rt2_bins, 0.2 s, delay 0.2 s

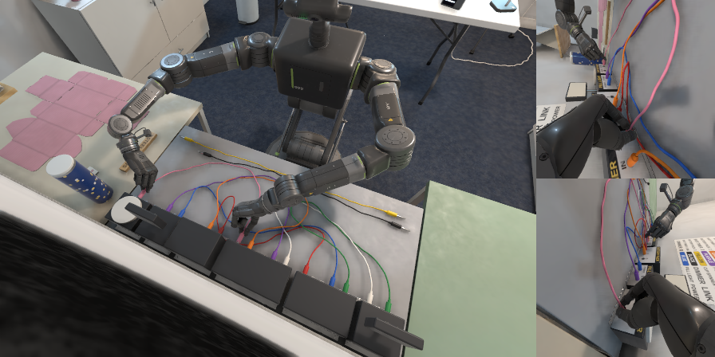R 704 -397 36, 66 0 -75, 0 100 0, 0, tips 18 38 125, 19 54 127, 6 44 69, -10 40 61, -21 40 55. L 704 -9 36, 66 -1 -75, 1 100 0, 0, tips 19 -35 126, 18 -50 125, 7 -44 70, -10 -40 62, -21 -39 56. Base. Camera 873 183 789, -44 -22 -87, -41 91 -3

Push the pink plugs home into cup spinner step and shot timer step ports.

0 131 128 130 128 128 128 255 128 128 128 128 128 128 128 128 126 128 128 127 128 129 127 132 128 129 128 128 128 255 128 127 128 128 128 128 128 128 126 128 128 126 128 127 127 128 128 128
